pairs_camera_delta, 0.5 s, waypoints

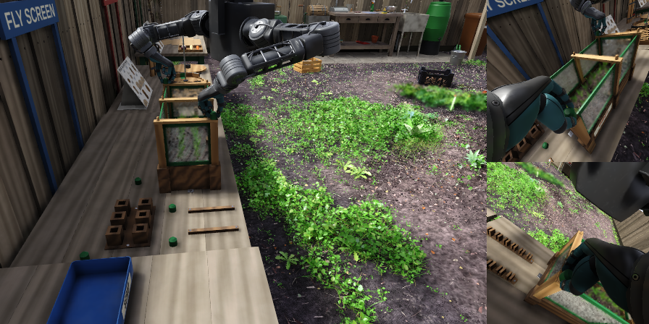R -377 -398 1679, -2 89 45, 99 -5 16, 16, tips 14 29 124, 23 59 124, 6 61 124, -10 43 56. L -110 -177 1264, 7 74 67, 93 20 -32, 17, tips 17 -30 124, 24 -62 125, 7 -62 125, -10 -43 55. Base. Camera 1481, 2 -88 -47

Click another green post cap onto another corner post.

R: position x=+0 y=+3 z=+2 rotation rx=+0.3 ry=+0.0 rz=+0.1 grip=+1 thumb thumb_x=+1 thumb_y=-2 thumb_z=+0 index index_x=+1 index_y=+2 index_z=+0 middle middle_x=+0 middle_y=+2 middle_z=+0 ring ring_x=+0 ring_y=+0 ring_z=+0 | L: position x=+1 y=+3 z=+3 rotation rx=+0.0 ry=+0.3 rz=-0.5 grip=+1 thumb thumb_x=+0 thumb_y=+2 thumb_z=+0 index index_x=+0 index_y=-2 index_z=+0 middle middle_x=+0 middle_y=-2 middle_z=+0 ring ring_x=+0 ring_y=+0 ring_z=+0 | base forward=+0 left=+0 turn_left=+0.0
